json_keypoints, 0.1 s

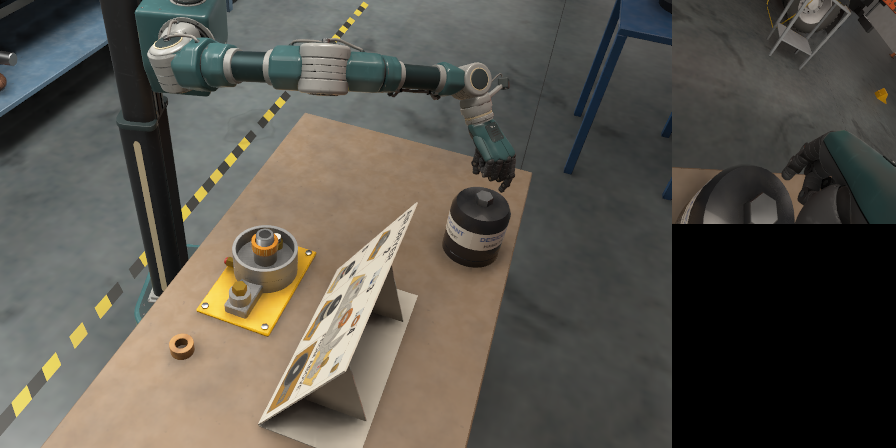R 756 -234 212, -1 0 -100, 67 -74 0, 39, tips 15 10 124, 15 83 126, 6 44 74, -10 40 66, -21 39 60. Base. Camera 436 -1331 1053, -1 73 -68, 100 6 6
{"arm": {"points": [756.8, -234.1, 332.3, 736.2, -212.3, 212.4, 775.8, -255.9, 212.2], "thumb": [14.7, 9.6, 124.0], "index": [15.2, 83.1, 125.7], "middle": [6.0, 43.8, 74.0], "ring": [-10.0, 40.5, 66.0], "little": [-21.4, 39.1, 59.5]}, "base": [0.0, 0.0, 0.000]}

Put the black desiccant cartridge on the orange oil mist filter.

{"arm": {"points": [756.8, -235.5, 328.9, 737.0, -214.5, 209.1, 775.2, -256.5, 208.8], "thumb": [14.7, 12.6, 124.5], "index": [15.2, 81.2, 125.7], "middle": [5.8, 43.1, 73.6], "ring": [-10.0, 40.6, 65.5], "little": [-20.8, 38.8, 59.7]}, "base": [-0.1, 0.0, 0.000]}
